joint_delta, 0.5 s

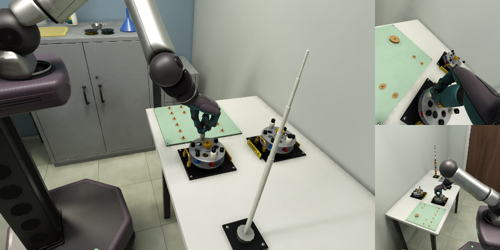R joints 7 58 -52 105 108 56 -113, 473 -302 88, 2 -1 -100, 99 -10 2, 0, tips 14 40 125, 24 48 125, 6 47 122, -10 41 59, -21 40 54. Torso joints 663. Base. Camera 151 -760 486, 42 71 -57, 87 -48 4

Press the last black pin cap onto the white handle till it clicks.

R476458464503435505554521t501485500i500520502m501522504r499500504l500499504 T499 B500500500
